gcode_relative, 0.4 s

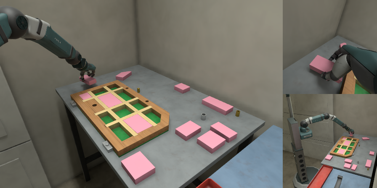R 830 -104 66, 28 33 -90, 77 -64 0, 29, tips 15 16 124, 15 75 125, 6 43 67. Base. Camera -225 -505 524, 88 7 -48, 5 -100 -5

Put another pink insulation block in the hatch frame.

G91 G1 X-77.9 Y-45.5 Z41.0 A-3.3 B3.3 C-0.3 S14.3
